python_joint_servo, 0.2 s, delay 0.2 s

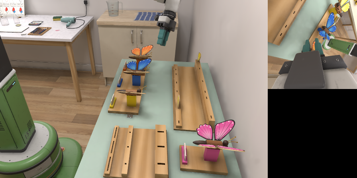R joints 6 95 -121 98 107 -89 131, 744 162 196, -26 -48 -84, -63 -57 52, 20. Torso joints 603. Base. Camera 630 -910 638, -2 83 -56, 100 2 -2
arm.servo_j([0.101, 1.658, -2.106, 1.702, 1.860, -1.546, 2.282])
arm.gripper.move(0.020)
torso.move(0.603)
base.move(0.000, 0.000, 0.000)

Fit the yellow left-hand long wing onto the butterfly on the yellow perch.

arm.servo_j([0.135, 1.646, -2.059, 1.548, 1.851, -1.458, 2.361])
torso.move(0.607)
